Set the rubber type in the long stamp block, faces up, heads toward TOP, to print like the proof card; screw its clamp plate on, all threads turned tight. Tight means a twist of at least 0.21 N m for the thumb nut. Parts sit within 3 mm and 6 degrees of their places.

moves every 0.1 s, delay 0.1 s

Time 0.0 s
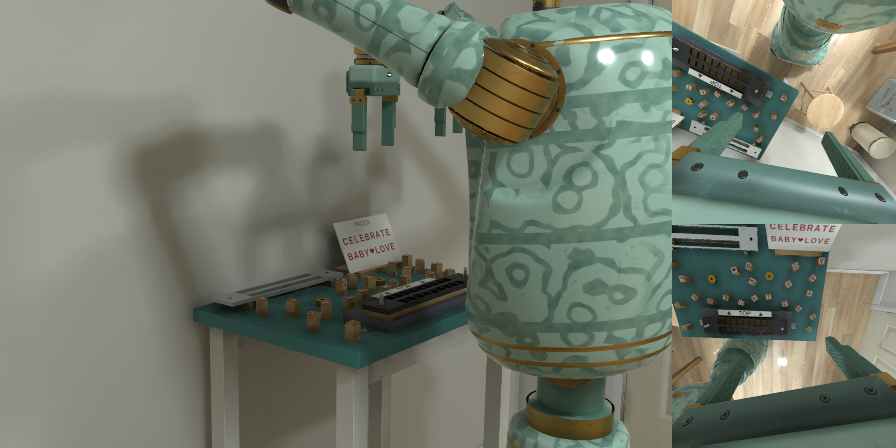C509 R560521682500600501542499591110e625496677 L516521592500600500458500409110e487461526

hold
B500498499
B500494496
R501500500 B501489493
L501500501 B501483489
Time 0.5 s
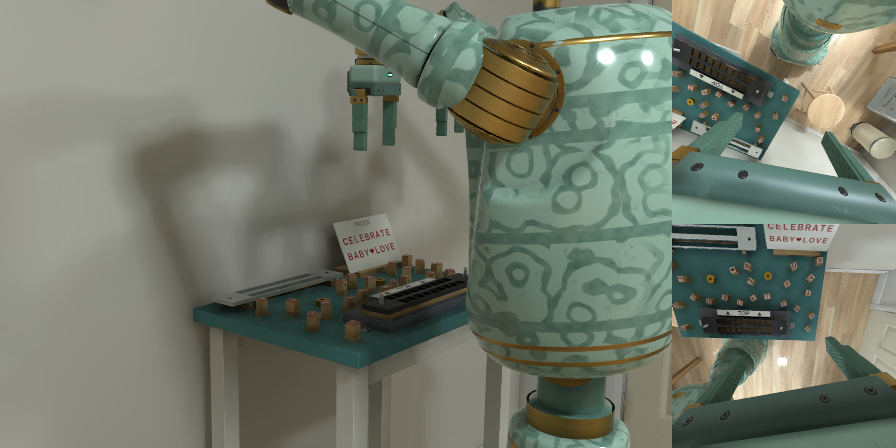C509 R562521683501600501543499590110e626496677 L517521594500600501457500410110e487461528

B501477485
B501471481
B501466478
B501462476
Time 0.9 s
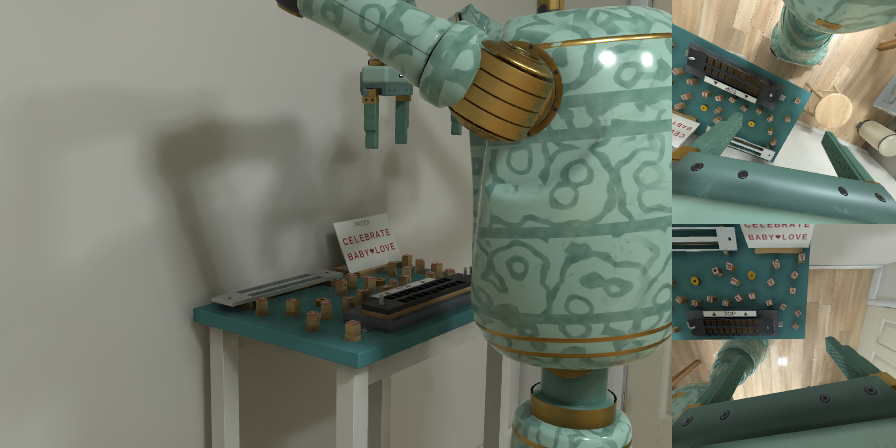C509 R574521696501600501548499588110e639496686 L524521609500600500452500412110e492461545

B501458473
B502455471
B502451468
B501449467
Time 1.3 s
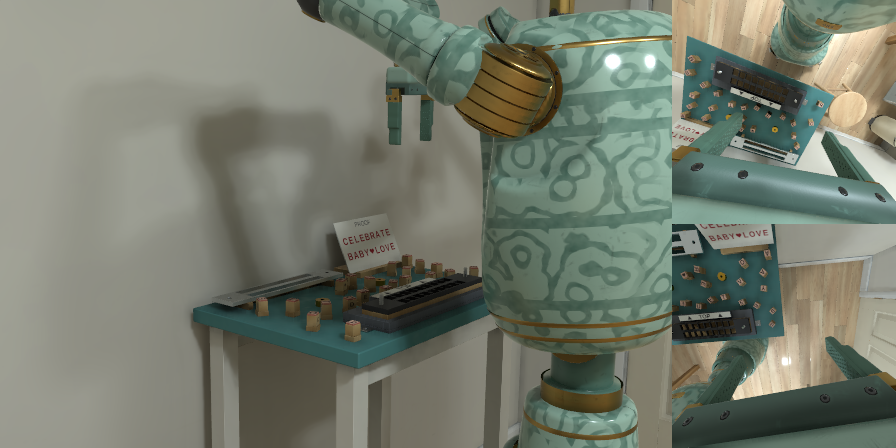C509 R595521713501600501555499584110e659496699 L538521631500600500445500416110e500461570

B501447466
B501446465
B501446465
B501445464
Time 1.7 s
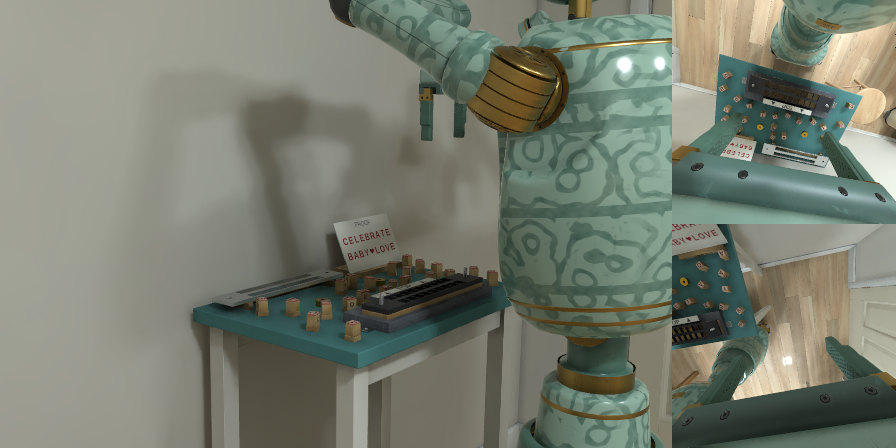C509 R618521730501600501562499579110e677496708 L554521653500600500438500422110e509461591

B502447466
B502448466
B501451468
B501453469
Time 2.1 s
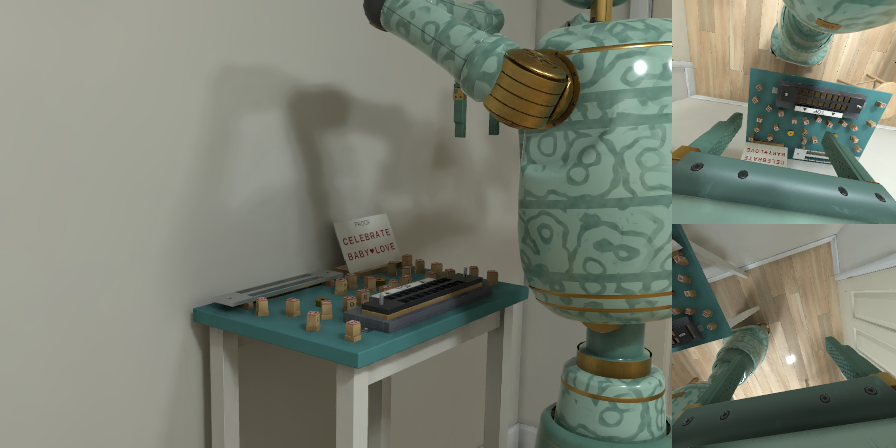C509 R649521748501600501570499571110e709496720 L577521678500600500430500429110e527461625

B501456472
B502460474
B501465477
B501470481
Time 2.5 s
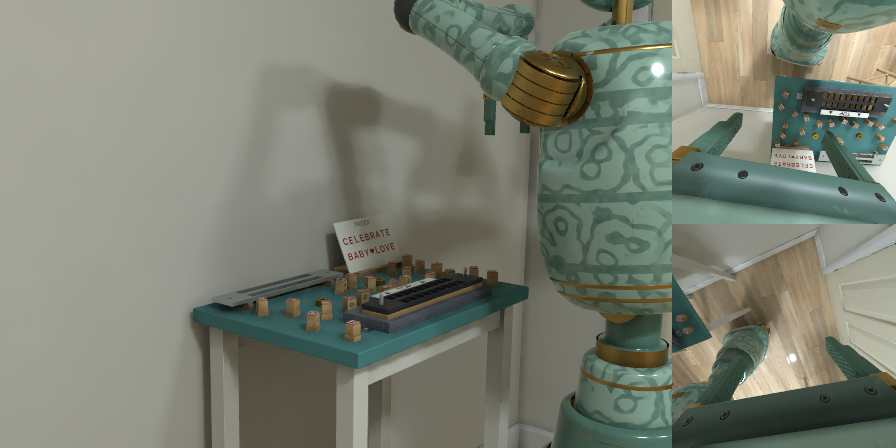C509 R672521758501600501575499566110e729496726 L595521694500600500424500434110e541461645

B501475484
B501481487
B501487491
B501492495
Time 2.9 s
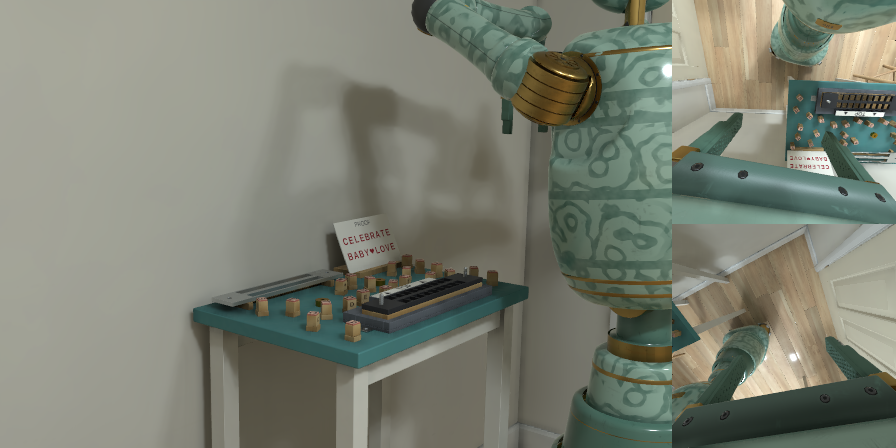C509 R683521762501600501578499563110e738496728 L603521701500600500422500437110e547461654

hold
R499499499
L500499499
hold
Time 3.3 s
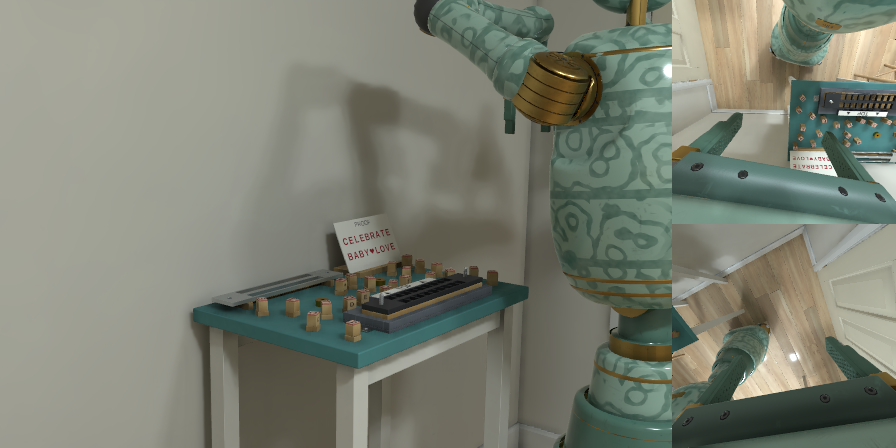C509 R684521762501600501578499562110e740496729 L604521702500600500422500438110e549461656

hold
hold
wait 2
L500500499500501500500
L498500499500504500500
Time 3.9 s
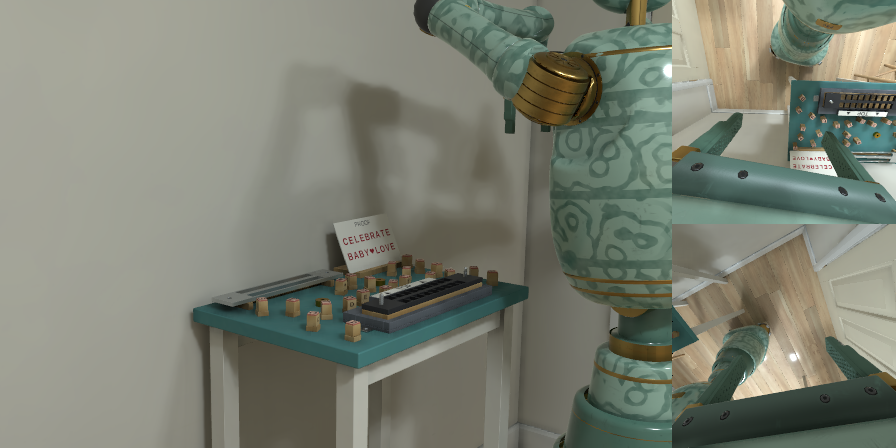C509 R684521763501600501578499562110e740496729 L605521702500600500422500438110e549461656

L496500499500508499500
L493501498501512498500
L491501498501516498500
L488502497502521498500
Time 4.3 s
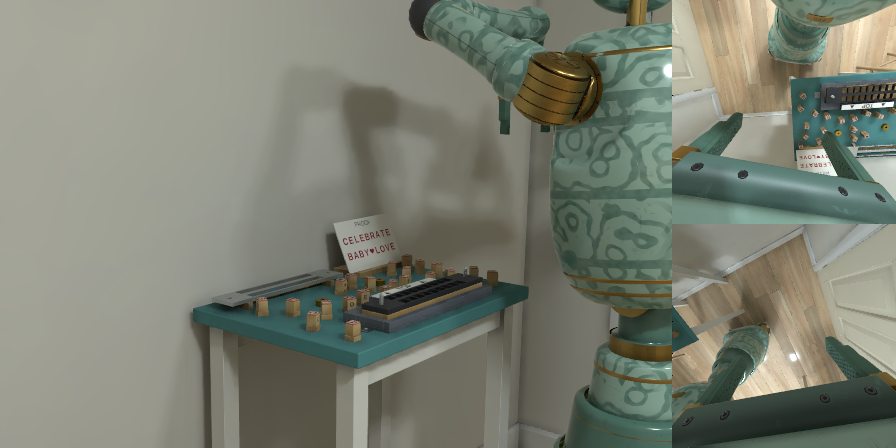C509 R684521763501600501578499562110e740496729 L603521702502600501414502449110e547463655

L486503497502525498500e482515493
L483504496503528497500e480517491
L480505496504531498500e478520489
L478506495505534498500e476524487
